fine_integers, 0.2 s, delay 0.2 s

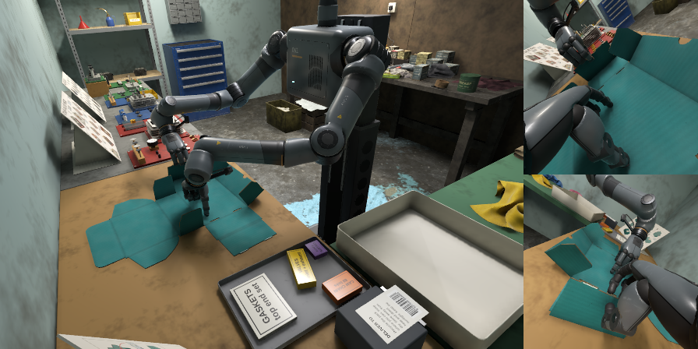R 561 -177 61, -8 17 -98, 10 98 16, 7, tips 17 29 108, 25 61 109, 6 44 75, -13 40 66. L 585 32 17, 1 -1 -100, -3 100 -1, 59, tips 16 5 123, 28 -98 125, 6 -44 74, -13 -41 66. Base. Camera 798 856 597, -42 -76 -50, -86 51 -5
56127,-17727,6080,-1427,-30392,-2589,721,1708,2869,10825,2523,6111,10895,560,4370,7453,-1312,4028,6622,58507,3168,1683,-472,31359,-104,5876,1588,455,12285,2823,-9753,12456,560,-4390,7359,-1315,-4060,6603,0,0,0

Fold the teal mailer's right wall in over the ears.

56379,-18629,6022,-1358,-30385,-1663,150,1766,3329,10576,2534,5924,10712,560,4383,7125,-1312,4029,6311,58209,3628,-328,-437,31469,-57,4371,1698,139,12424,2782,-9441,12525,560,-4391,7371,-1319,-4059,6525,1,0,-5
